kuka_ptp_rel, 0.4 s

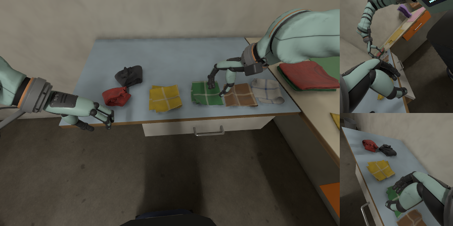R joints 139 83 -120 120 113 -45 49, 512 -179 269, -17 11 -98, 90 43 -11, 30, tips 12 18 104, 18 60 105, 3 60 105. L joints 73 88 -45 131 135 -60 -13, 408 147 265, 1 -14 -99, -9 99 -14, 30, tips 12 -18 104, 18 -60 105, 3 -60 106. Torso joints 127. Base. Head -5 38. Camera 224 -5 567, 57 -7 -82, -8 -100 3

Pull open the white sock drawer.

R: PTP_REL {A1 -0.18, A2 0.16, A3 0.02, A4 -0.13, A5 0.17, A6 0.07, A7 -0.42}
R: GRIP(29.6)
L: PTP_REL {A1 0.30, A2 -0.34, A3 -0.19, A4 -0.09, A5 -0.27, A6 -0.16, A7 0.45}
SET_base({forward -19.7, left 25.3, turn_left 0.32})
